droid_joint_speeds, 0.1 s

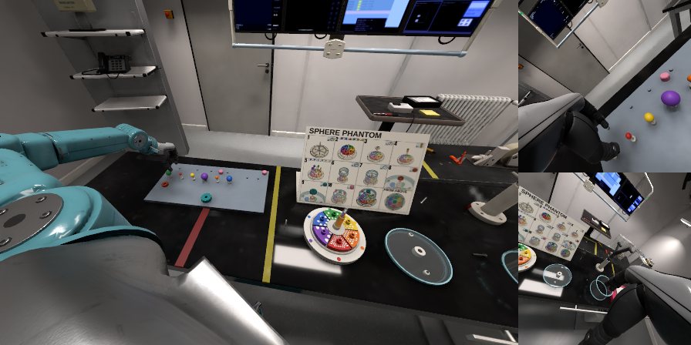R joints 25 116 11 123 110 -73 36, 341 -356 427, 0 0 -100, 100 0 0, 96, tips 15 -12 123, 21 106 124, 4 106 125. L joints 94 106 -113 85 80 -33 18, 303 702 93, 0 0 -100, -85 -53 0, 18, tips 15 -24 124, 15 -70 126, 7 -43 74. Torso joints 451. Base. Head 39 42. Camera 94 53 565, 58 47 -67, 63 -77 0

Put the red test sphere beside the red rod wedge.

[-0.01, 0.00, 0.00, 0.00, 0.00, 0.00, 0.00, 0.00, 0.000, 0.000, 0.000, 0.000, 0.000, 0.000, 0.000, 0.000, 0.000, -0.07, -0.08, -0.13, 0.06, -0.19, 0.17, 0.30, 0.84, -0.001, -0.010, 0.000, 0.001, 0.017, -0.009, 0.000, 0.000, 0.000, 0.000, 0.000, 0.000, 0.00, 0.00, 0.00]
